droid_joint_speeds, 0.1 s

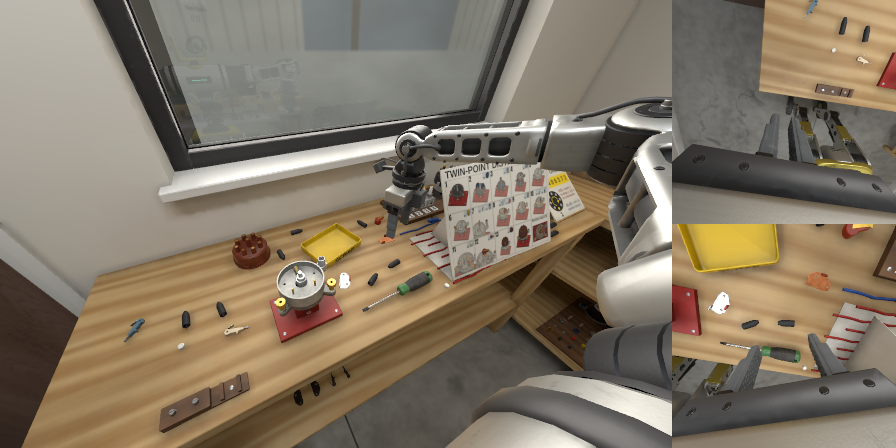R joints 111 64 -121 93 -81 78 1, 450 -384 146, -1 0 -100, 40 -91 0, 65. L joints 129 74 -106 123 -69 102 45, 329 300 290, 0 -1 -100, -9 -100 1, 14. Torso joints 479. Base. Head -27 38. Camera 117 -39 505, 71 -35 -61, -45 -89 0

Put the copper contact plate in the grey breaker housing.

[-0.36, -0.26, -0.01, -0.60, 0.09, -0.29, 0.37, 0.41, 0.00, 0.00, 0.00, 0.00, 0.00, 0.00, 0.00, 0.88, 0.000, 0.000, 0.000, 0.00, 0.00, 0.00]
